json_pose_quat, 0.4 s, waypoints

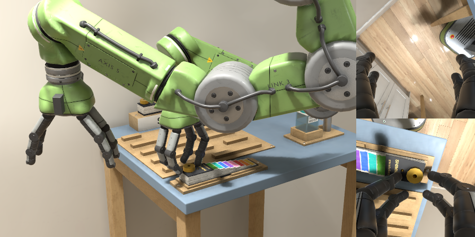R 399 94 890, 0 0 -100, 11 99 0, 41, tips 18 -30 147, 18 27 147, -18 20 147, -18 -20 146. L 442 351 987, 6 -6 -100, -83 -56 -2, 126, tips 18 74 147, 18 -74 147, -18 -74 147, -18 74 147. Base. Camera -285 881 1368, 62 -71 -34, -76 -65 -3
{"right": {"position": [0.399, 0.094, 0.890], "rotation": [0.002, -0.053, -0.999, 0.001], "gripper": 0.041, "thumb": [0.018, -0.030, 0.147], "index": [0.018, 0.027, 0.147], "middle": [-0.018, 0.020, 0.147], "ring": [-0.018, -0.020, 0.146]}, "left": {"position": [0.442, 0.351, 0.987], "rotation": [0.011, 0.884, -0.466, 0.041], "gripper": 0.126, "thumb": [0.018, 0.074, 0.147], "index": [0.018, -0.074, 0.147], "middle": [-0.018, -0.074, 0.147], "ring": [-0.018, 0.074, 0.147]}, "base": [0.000, 0.000, 0.000]}

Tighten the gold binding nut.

{"right": {"position": [0.400, 0.094, 0.892], "gripper": 0.038, "thumb": [0.018, -0.028, 0.147], "index": [0.018, 0.026, 0.147], "middle": [-0.018, 0.026, 0.147], "ring": [-0.018, -0.026, 0.147]}, "left": {"rotation": [0.011, 0.884, -0.466, 0.040]}}
